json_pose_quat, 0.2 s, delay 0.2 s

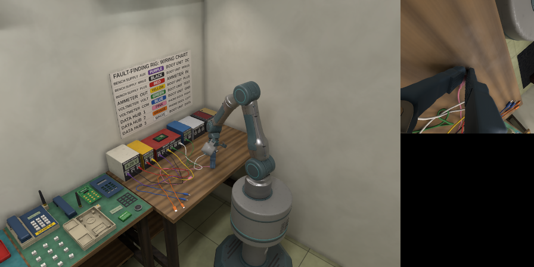R 341 19 13, -21 32 -92, -52 76 38, 6. Base. Camera -512 1146 1087, 56 -66 -51, -77 -64 -1
{"arm": {"position": [0.341, 0.019, 0.013], "rotation": [0.054, 0.291, -0.937, -0.188], "gripper": 0.006}, "base": [0.000, 0.000, 0.000]}

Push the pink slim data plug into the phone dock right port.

{"arm": {"position": [0.354, -0.025, 0.011], "rotation": [0.063, 0.333, -0.923, -0.181], "gripper": 0.009}}
